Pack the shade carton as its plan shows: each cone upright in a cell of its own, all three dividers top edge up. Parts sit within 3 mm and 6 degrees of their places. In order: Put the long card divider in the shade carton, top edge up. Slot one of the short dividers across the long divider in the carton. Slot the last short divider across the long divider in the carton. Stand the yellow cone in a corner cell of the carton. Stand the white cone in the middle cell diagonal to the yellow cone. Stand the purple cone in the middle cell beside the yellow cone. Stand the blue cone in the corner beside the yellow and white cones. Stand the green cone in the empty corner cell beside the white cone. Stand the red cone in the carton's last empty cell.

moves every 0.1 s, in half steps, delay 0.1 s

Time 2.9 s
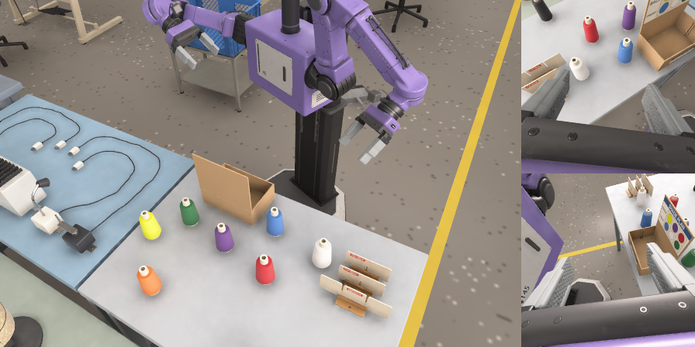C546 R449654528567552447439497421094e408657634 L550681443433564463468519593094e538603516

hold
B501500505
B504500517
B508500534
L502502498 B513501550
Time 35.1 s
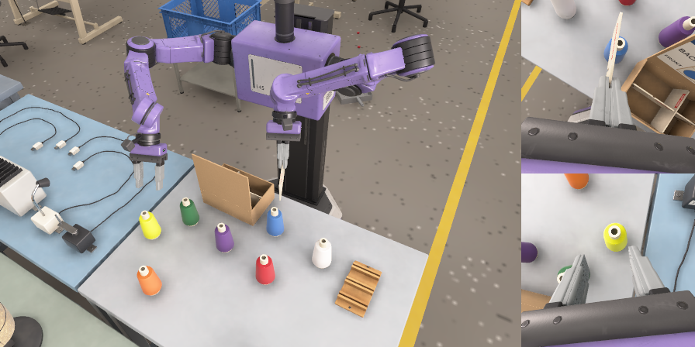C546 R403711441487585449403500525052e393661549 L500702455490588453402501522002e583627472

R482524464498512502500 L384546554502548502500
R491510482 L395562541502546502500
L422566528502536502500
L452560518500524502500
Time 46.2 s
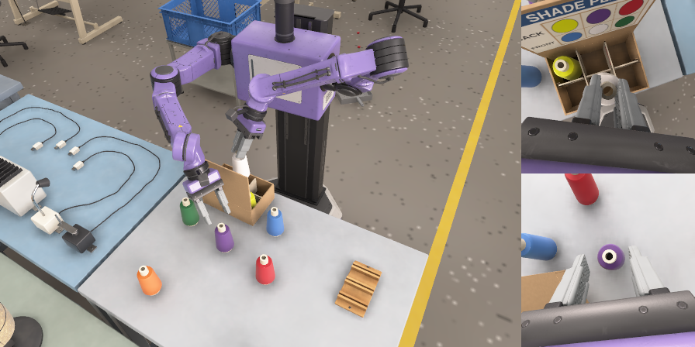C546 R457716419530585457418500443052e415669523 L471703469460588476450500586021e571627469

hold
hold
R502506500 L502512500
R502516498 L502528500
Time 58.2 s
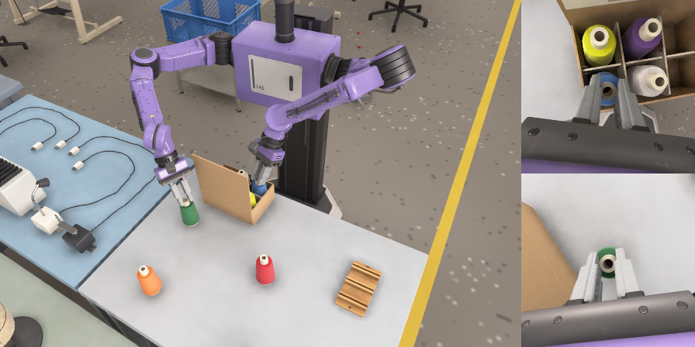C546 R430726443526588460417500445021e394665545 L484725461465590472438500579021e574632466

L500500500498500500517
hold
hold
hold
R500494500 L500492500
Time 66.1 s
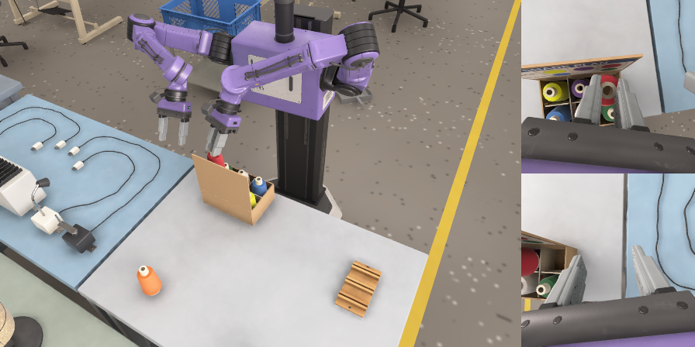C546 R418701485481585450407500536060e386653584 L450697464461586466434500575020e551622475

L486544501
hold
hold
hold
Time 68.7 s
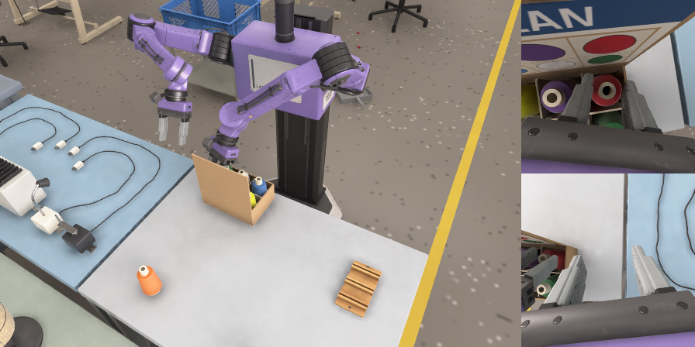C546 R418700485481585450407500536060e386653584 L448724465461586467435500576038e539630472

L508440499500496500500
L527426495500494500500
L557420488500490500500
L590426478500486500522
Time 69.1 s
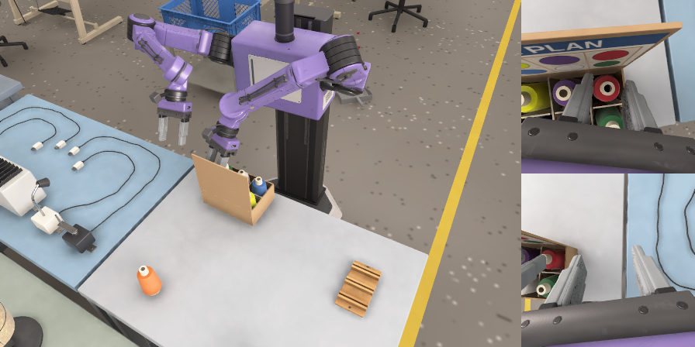C546 R418701485481585450407500536060e386653584 L451714464461586466434500575038e543627473

L612438466500482500500e617464514
L625454452500480500500e623476515
L627466440498480500500
L627478432498480500500
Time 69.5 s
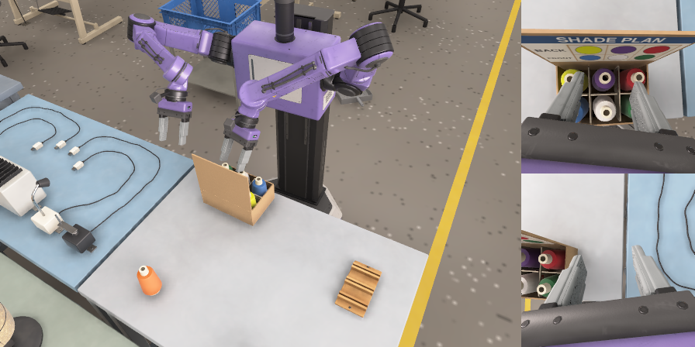C546 R418700485481585450407500536060e386653584 L471703457464585462426499567060e567620475

L624486425498480500500
L623494421500478500500
L619496416500478500500
L615498416500480498500e607550504
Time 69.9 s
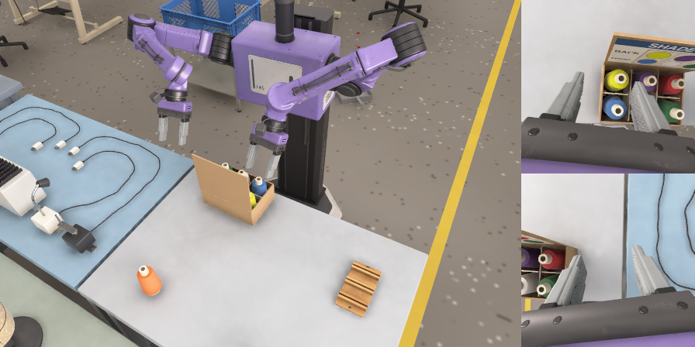C546 R418700485481585450407500536060e386653584 L491701444468585457419499558060e586624477

L609496419498482498500e607574493
L592496430498486498500e594584487
L571498446498490498500e571576489
L545498466e544552492
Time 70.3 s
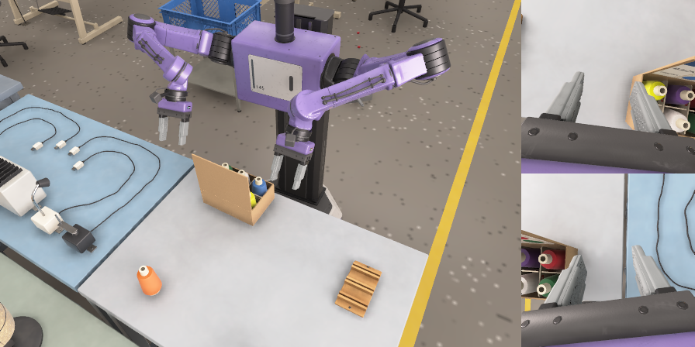C546 R418700485481585450407500536060e386653584 L507700432472585455414499551060e603636475

hold
L507498493500496500500
L502502498500498500500
hold
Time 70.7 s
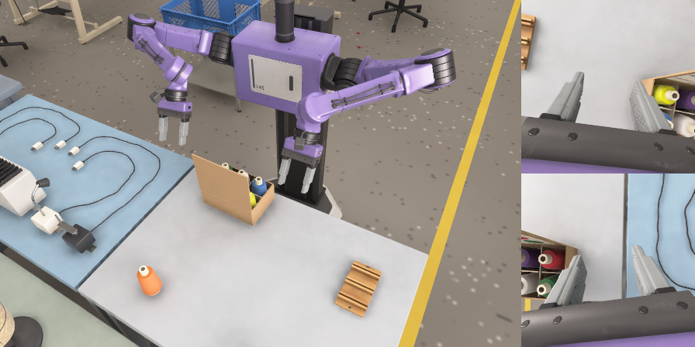C546 R418700485481585450407500536060e386653584 L510700430473585454413500550060e605640475

hold
L500500500
hold
hold
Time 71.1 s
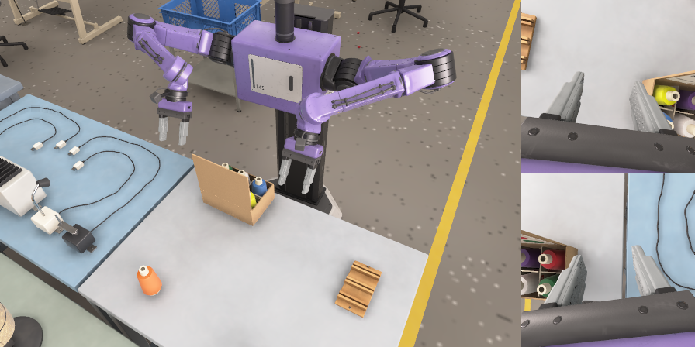C546 R418700485481585450407500536060e386653584 L510700430473585454413500550060e605640475

hold
hold
hold
hold
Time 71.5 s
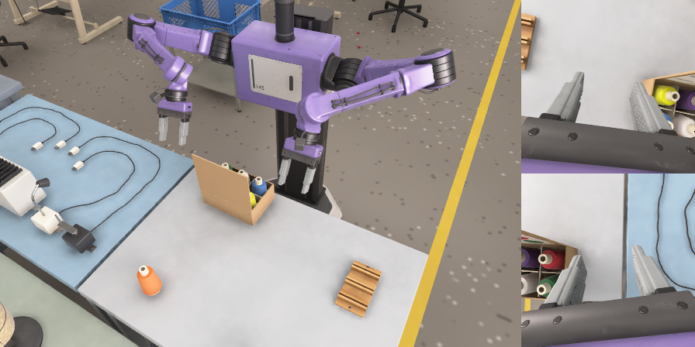C546 R418700485481585450407500536060e386653584 L510700430473585454413500550060e605640475

hold
hold
hold
hold
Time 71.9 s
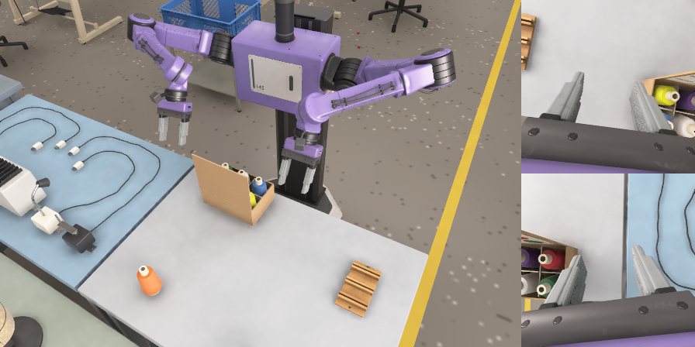C546 R418700485481585450407500536060e386653584 L510700430473585454413500550060e605640475

done
